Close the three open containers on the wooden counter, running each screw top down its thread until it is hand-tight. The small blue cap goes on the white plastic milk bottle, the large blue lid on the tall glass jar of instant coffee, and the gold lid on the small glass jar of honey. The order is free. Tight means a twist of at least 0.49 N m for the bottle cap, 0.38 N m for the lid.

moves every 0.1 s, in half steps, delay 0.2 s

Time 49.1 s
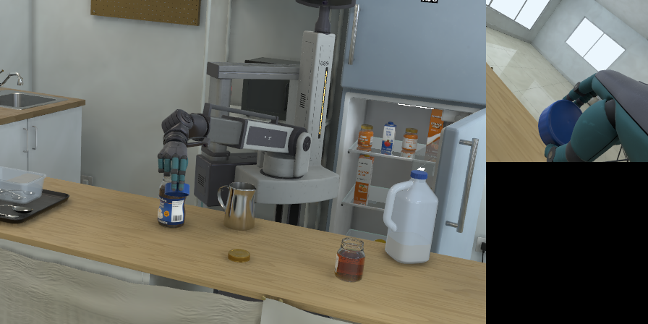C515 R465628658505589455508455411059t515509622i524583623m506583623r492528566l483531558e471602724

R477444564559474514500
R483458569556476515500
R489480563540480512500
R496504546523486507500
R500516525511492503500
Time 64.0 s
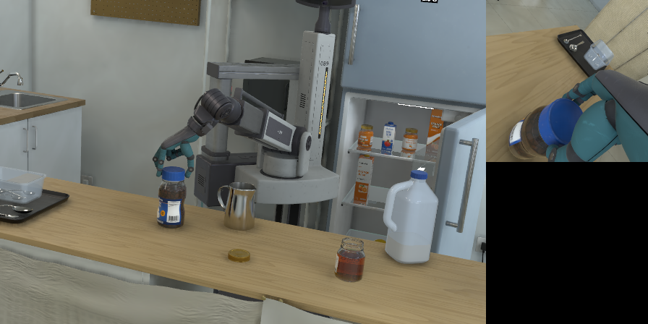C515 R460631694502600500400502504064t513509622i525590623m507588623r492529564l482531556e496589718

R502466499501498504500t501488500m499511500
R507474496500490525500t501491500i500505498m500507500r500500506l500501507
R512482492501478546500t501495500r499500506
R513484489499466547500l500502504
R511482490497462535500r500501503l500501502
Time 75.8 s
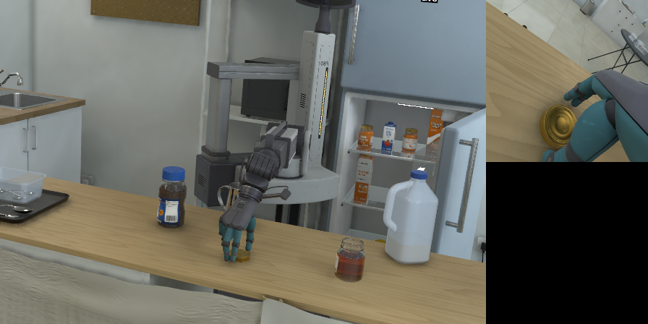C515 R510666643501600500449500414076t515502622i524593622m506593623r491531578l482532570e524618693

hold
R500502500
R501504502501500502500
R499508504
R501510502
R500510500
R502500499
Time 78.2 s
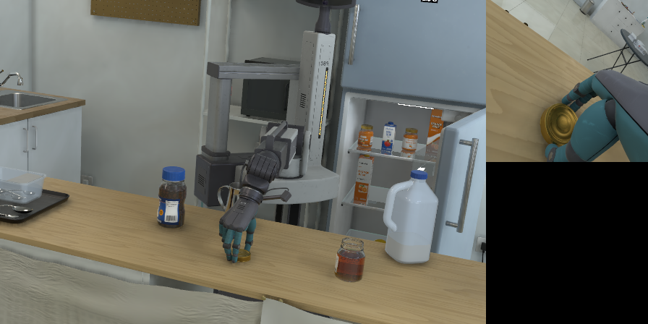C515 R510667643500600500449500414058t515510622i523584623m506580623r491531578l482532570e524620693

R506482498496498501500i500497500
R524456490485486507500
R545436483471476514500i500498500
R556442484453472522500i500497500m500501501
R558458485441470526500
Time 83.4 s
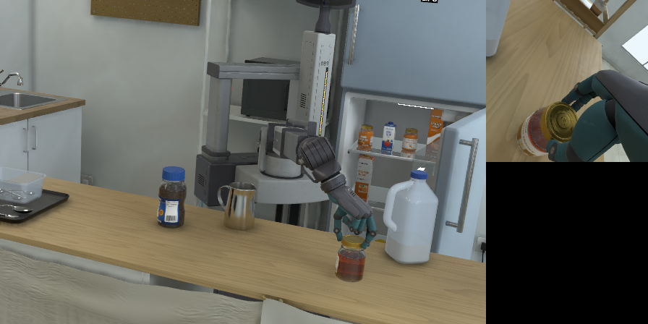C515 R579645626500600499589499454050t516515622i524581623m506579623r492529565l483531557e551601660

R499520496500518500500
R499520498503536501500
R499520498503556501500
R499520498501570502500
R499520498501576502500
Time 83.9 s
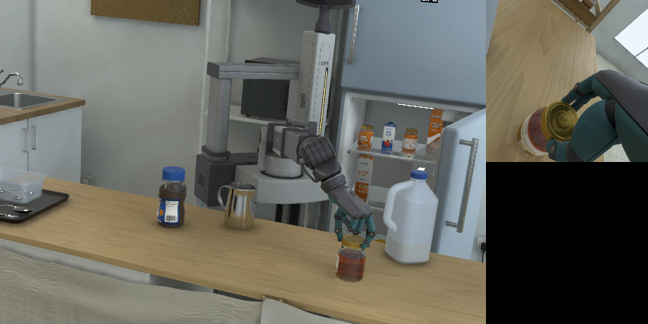C515 R579645626500600499582499443050t516515622i524581623m506579623r492529565l483531557e552601663

R499520498500578500500
R499520498502578499500
R499520498503578501500
R501520496503578501500
R501520496500578500500
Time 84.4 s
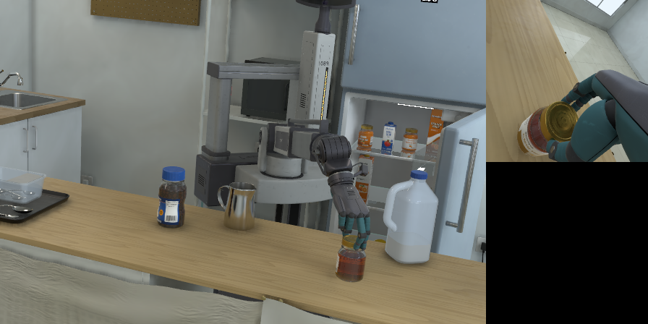C515 R578645626501600500531499405050t516514622i524580623m506579622r492529564l483531557e563601675

R499520498502578499500
R499520498503578501500
R499520498503578501500
R499520498502576499500
R499520496502570499500
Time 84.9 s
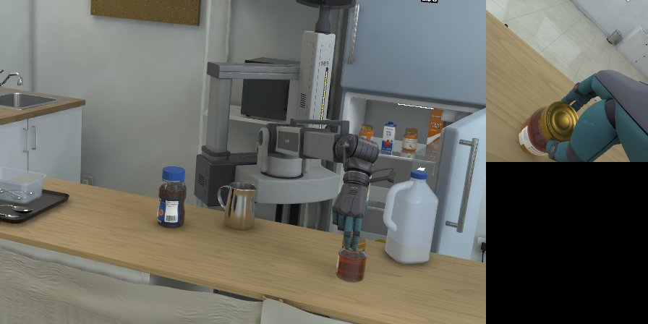C515 R579645626502600500463501407050t516514622i524580623m506578622r492529564l483531557e579601677

R497520497502562499500
R497522497502550499500
R497520497502536499500
R497520497502520499500
hold
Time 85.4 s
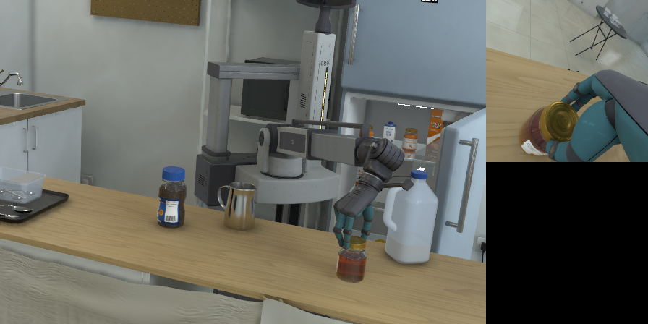C515 R579646626503600498419501442050t516514622i524580623m506578622r492529564l483531557e591601669

hold
R497516499t502530491i498484498m500485496l501500500
R497510499504500499500t500509499i499495500m500496499r500500499l501500500
R497508497t499500500i500501500m500501500r500500501l500500501
R497506497504502501500t499499500r500500501l500500501
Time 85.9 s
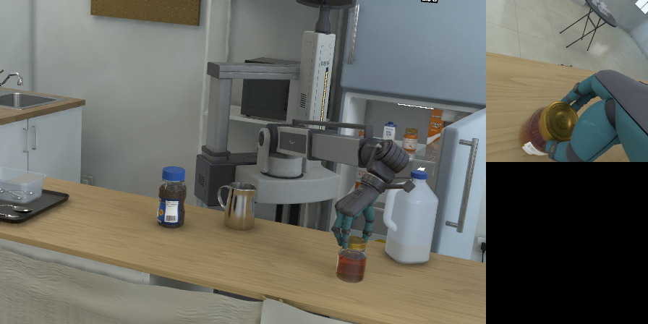C515 R579645626503600498414501449050t516514623i524580623m506578622r492529564l483531557e592601667

R499504498i500501500m500501500r499500500
R499500498503500501500t500500499i500501500m500501500r500500499
R499490498t500498499i500503500m500504500
R499480498503496501500t500494499i500506500m500507500r500500503l500500502
R499476498503478501500t499491499i500509499m500510500r499501507l500500508
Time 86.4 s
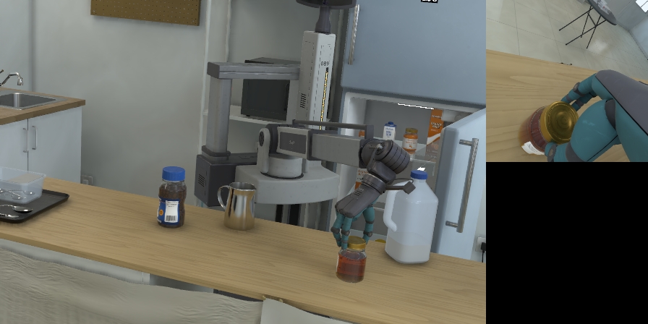C515 R579646626503600500414503449055t516511623i524582623m506580622r492529565l483531557e592601666

R499480498501454502500t499491500i499510499m500511501r499501505l500500506
R500488500500428500500i499508498m500509500l500501508
R502494499499408498500m500505500r500501503
R502498499499398498500i500501500r500501503l500502504
R500500500497396499500t500501500r500501503l500501502
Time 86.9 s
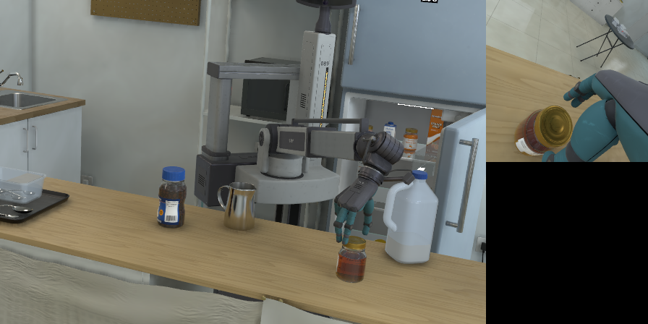C515 R578641626501600503433503426079t515500622i524594622m506593623r491530572l482531564e587597671

R502500499497398499500r500501503l500501502
R502500499497398499500
R501500497499398496500r500500502l500500502
R499502498499398496500l500500503
R499502498499404496500
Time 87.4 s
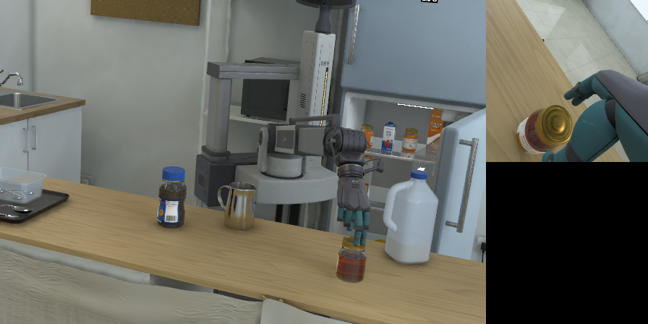C515 R579641626498600502518502402080t515501622i524595622m506595622r492531577l482533568e568597675

R502500499501414497500
R502500499501434497500
R501500497501452497500
R500500500501474497500
hold
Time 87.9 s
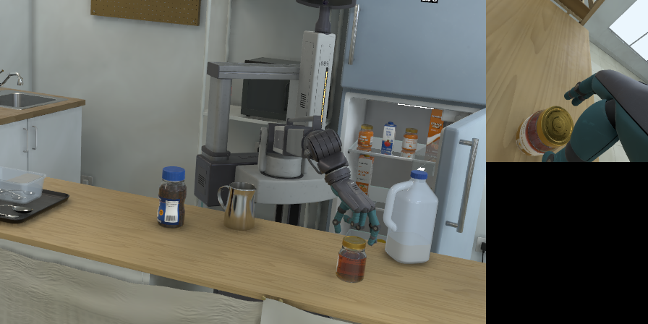C515 R579641626498600500582501443079t515501622i524595622m506595622r492531578l482532570e554597662

R500500500500498500500
hold
hold
R502510499502500499500t500501500i500498500m500497500
R502520499501500497500t500505500i500495501m500494500
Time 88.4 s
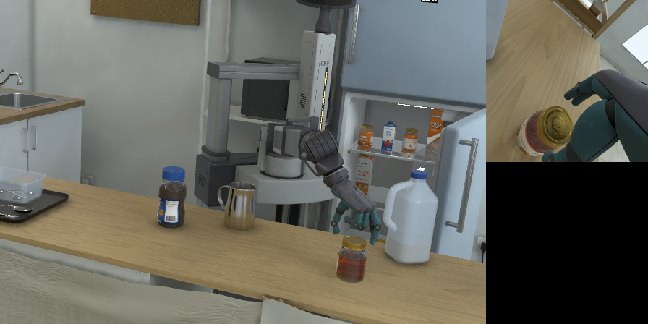C515 R579641626499600500589501454079t515501622i524595622m506595622r492531578l482532570e552597659

R502522499501500497500i500497501
R500516500t500504500i500496501m500494500
Rt500503500i500494500m500495500
Rt500503500m500495500
Rt500503500i500495500m500495500
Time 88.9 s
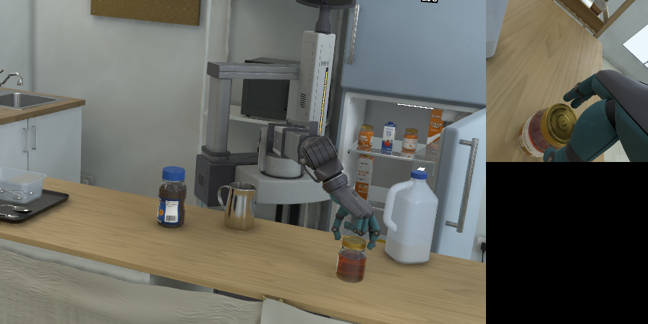C515 R579645626500600501589500454070t515505622i524591623m506589622r492531578l482532570e552600659

Rt500503500i500494500m500495500
Rt500503500i500492500m500495500
Rt500503500m500495500
Rt500504500i500499500m500501500
Rt500507499i500496500m500497499r500500499l501500500
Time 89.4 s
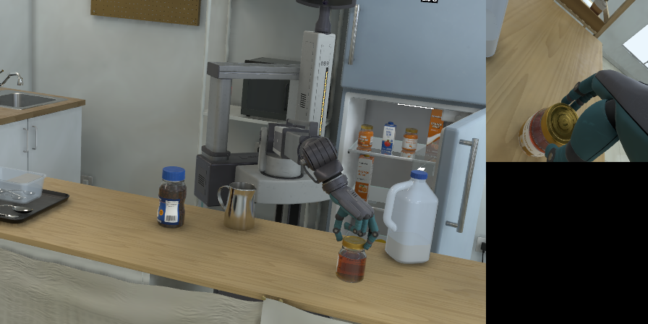C515 R579645626500600501589500454057t515510622i524581623m506582623r492531578l482532570e552600659

Rt501523496i499487499m500489498r500499496l501499497
Rt503535490i498478497m500480495l501499496
R502502499t503538488i498476496m500478494r500499496l502499496
R500504500t503540487i497475496m499477494r500499496l502500496
Rr500499496l502500496
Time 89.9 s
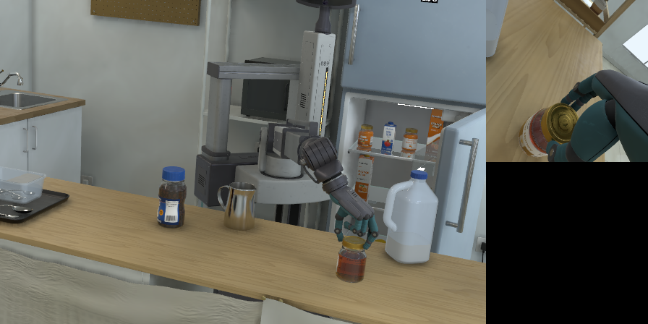C515 R579645626500600501589500454052t516513622i524580623m506580622r492530576l482531568e552600659

Rr500499496l501499496
R499504498r500499496l500499496
Rr500499496l500499496
Rr500499496
Rr500499496l500501498
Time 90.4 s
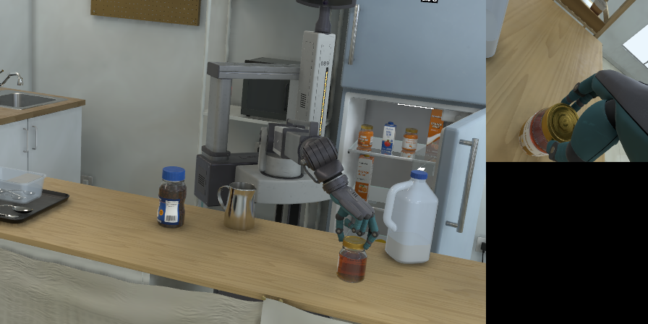C515 R580645626500600500589500454051t515514622i523580623m505580623r492529571l484530561e552600659

R497506499
R497510499r500500497l500501499
R499514498
R499518498
R497518499500502500500r500501498
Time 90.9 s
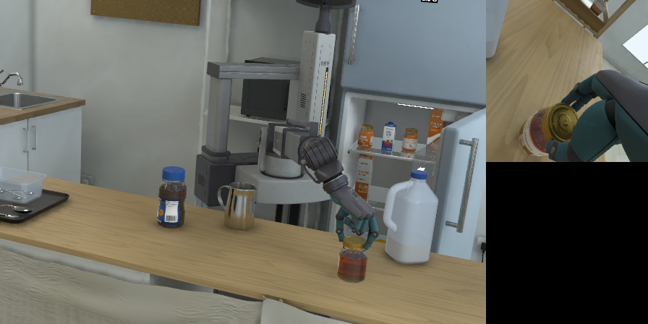C515 R580645626500600500589500454051t515514622i523580623m505580623r492528566l483531557e552600659

R497518499500516500500
R499520498503534501500
R499520498503554501500
R497520497501570502500
R497520499501576502500
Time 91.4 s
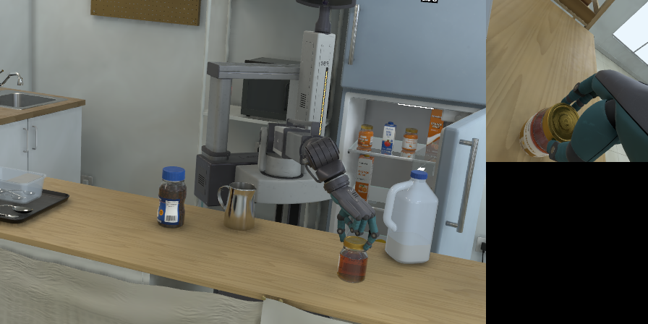C515 R580645626500600501580500440051t515514622i523580623m505580623r492529565l483531557e553601662

R499520498501578502500
R499522498503578501500
R497522499503578501500
R497520499502576499500
R499522498501578502500
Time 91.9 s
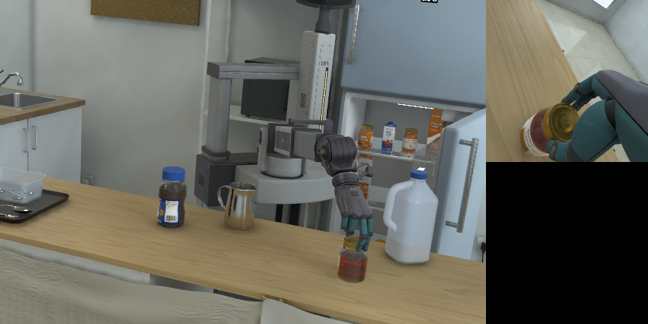C515 R580646626501600501525500403051t515514622i524580623m505580623r492529565l483531557e564601674

R499522498503578501500
R499520498502578499500
R499522498502578499500
R499522498502576499500
R500520500502572499500
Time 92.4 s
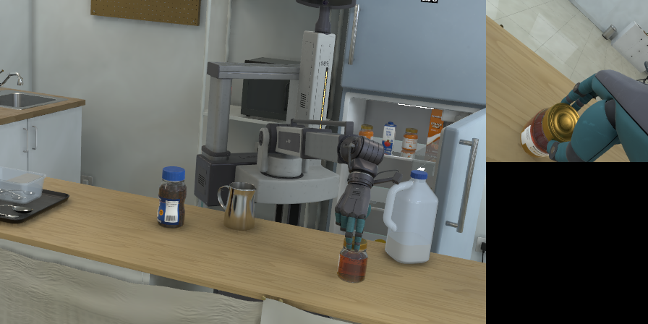C515 R580646626503600499458500409051t515514622i524579623m505580623r492529565l483531557e580602676

R499522498502564499500
R499522498502550499500
R499520498502538499500
R499520498502522499500
hold
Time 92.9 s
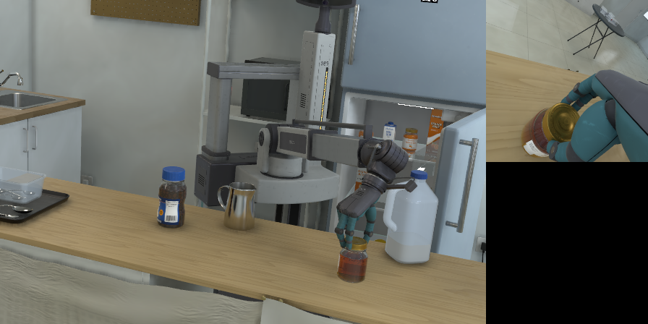C515 R580646625503600497417500444051t515514622i524579623m505580623r492529565l483531557e592601669

hold
R499516498504500499500t502530492i499482498m501483496
R499510498t501511499i500494500m500494499
R499508498t500499500i499500500m499500500r500500501
R499506498503500501500i499501500m499501500r500500501
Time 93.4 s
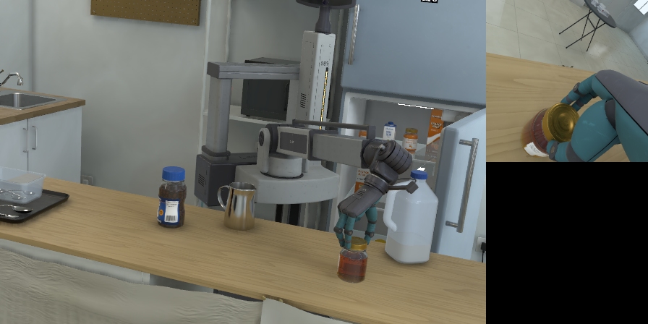C515 R580646625502600498414501449051t515514622i524579623m506580623r492529565l483531557e594601667

R500506500504500501500m500501500r500500499
R500502500t500500499i500501500m500501500r500500499
R499494498503500501500t500498500i500503500m500503500
R499486498503500501500t500493500i500507500m501507500r500500503l500500503
R500478500503500501500t500491499i500509499m501510500r499501505l500499506
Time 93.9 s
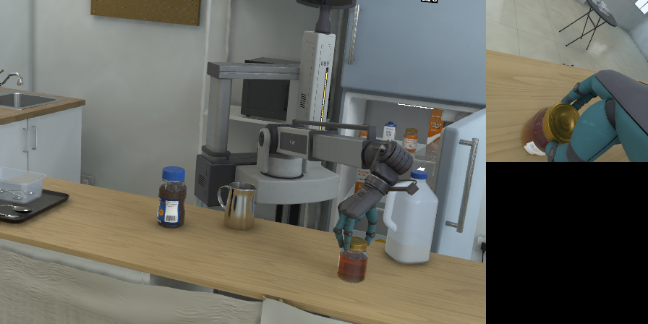C515 R580646625502600500414502449056t515511622i524582623m505582623r492529565l483531557e594601666

R501476497501496502500t500491499i500509499m501511500r499501505l499500509
R504474488494472508500t500492500i500509498m501510500l500500505
R506476481487444517500t500493500i500508498m501509500r500501503l500501503
R506480481478432522500m500505500r500501503l500501502
R508486485472430524500m500501500r500501503
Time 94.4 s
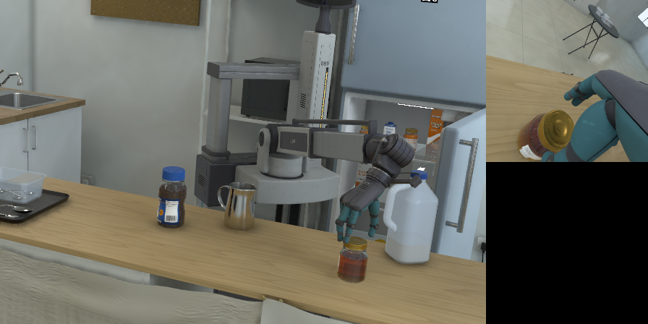C515 R581640624497600498421497438082t515499622i524595622m506597623r492530572l482531564e594597666

R506490487470430518500t500499500r500501503l500501502
R503490489473428513500r500501504l500501505
R499492492480424504500
R498492494489422499500
R496492499495422497500
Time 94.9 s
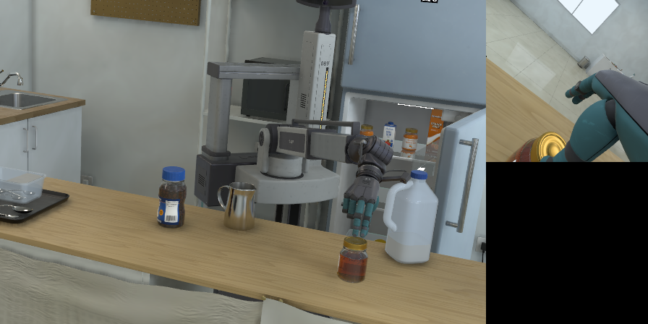C515 R582636619490595472475470408089t515496622i524599621m506599623r492531577l482532569e586602682

R493492504499422498500
R493492511501420497500
R494492515501420497500
R494494519502420499500
R495498523502420499500
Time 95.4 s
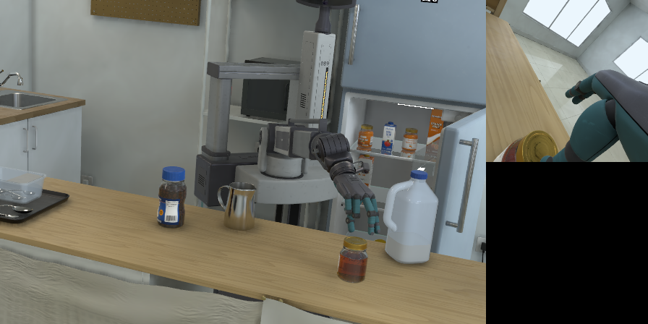C515 R582635620512595471540469414089t515496622i524599621m506599623r492532578l482532570e561602682

R494500525501426497500
R494504525501434496500
R496510520500448494500
R496514514500464494500
R499510509499480496500
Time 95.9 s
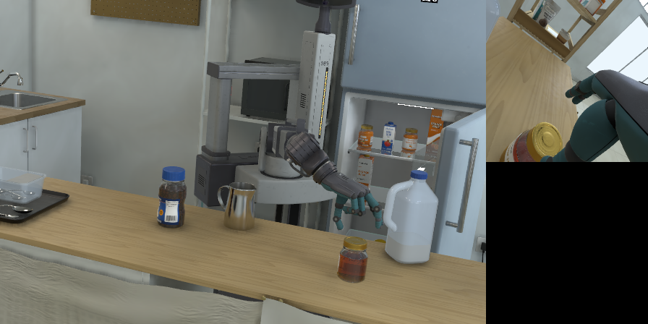C515 R581635627526595484583469454089t515496622i524599621m506599623r492532578l482532570e544601670

R499504503
hold
hold
hold
Rt517510503i501507498m500504500r499500501
Rt544533498i501521491m500516497r498507516l500501505
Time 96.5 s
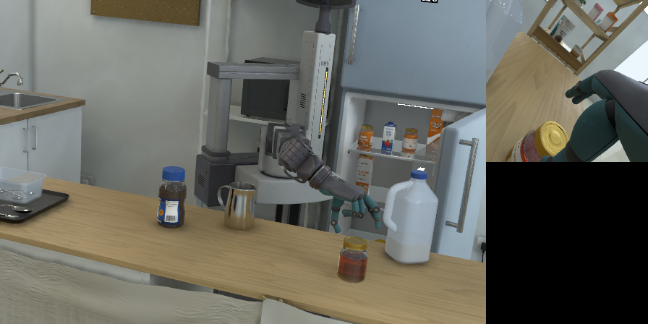C515 R581636629530594486588467465089t515496622i524599621m506599623r492532578l482532570e540604666

Rt557561481i502534479m499529491r493546539l492521526
Rt539580462i502531477m498543477r493584530l481557530
Rt498579454m498533479r494594501l478578508
Rt483551469m499519484l485565487
Rt481524486i500503497m500507493l494533483
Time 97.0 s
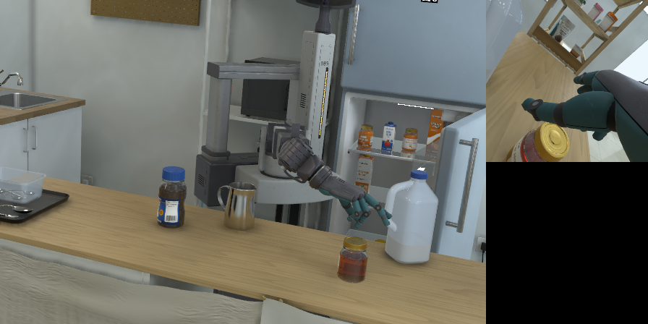C515 R581636629530594487588467465064t576551606i526631603m505629614r486572617l474553597e540604666

Rt491507496i500503497m500503497r499509492l501510491
R502502499502500499500t495503499i500503497r499507492l501505495
R507512502505494496500t497502499i500502497l501504496
R512524504506488492500
R515540506503482489500
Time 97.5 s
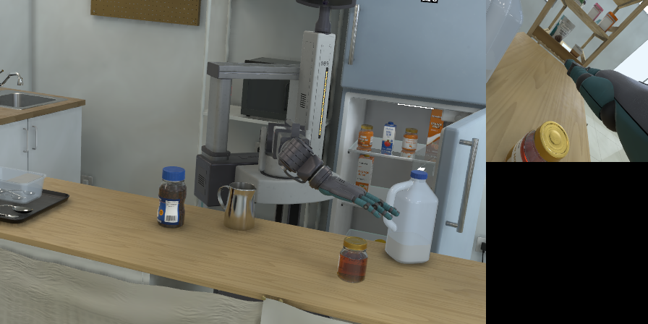C515 R581637629531594487588467465027t557603575i526640593m505650597r483638597l461617584e540604666

R518550504498480488500
R520556504497478486500
R520560504498476488500t501500500
R516566505499480490500
R511566503497488492500
